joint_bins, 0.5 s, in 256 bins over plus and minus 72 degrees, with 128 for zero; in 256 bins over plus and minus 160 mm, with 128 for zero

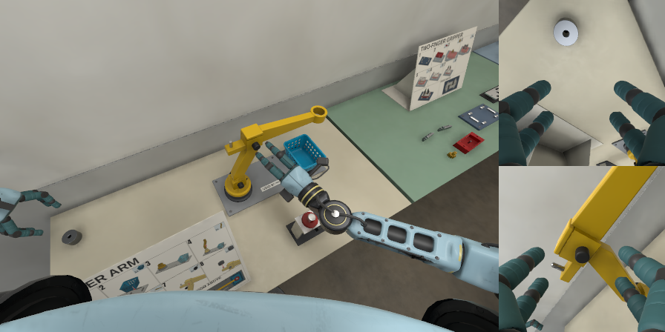R joints 27 53 -75 120 -65 -30 -101, 460 -37 293, 78 62 -8, 26 -43 -86, 73, tips 18 -45 131, 19 44 131, -19 45 131, -19 -45 131. L joints 56 97 -94 74 -58 61 -45, 292 598 187, 4 -26 -97, 99 -14 8, 62, tips 19 39 130, 19 -39 131, -19 -39 131, -19 39 131. Torso joints 927. Base. Head 3 57. Camera 122 6 764, 54 3 -84, 5 -100 0

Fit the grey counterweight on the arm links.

128 128 128 128 128 128 128 168 128 128 128 128 128 128 128 128 128 128 128 128 115 112 121 117 116 103 139 141 128 128 128 128 128 128 128 128 128 128 128 128 128 128 128 128 128 128
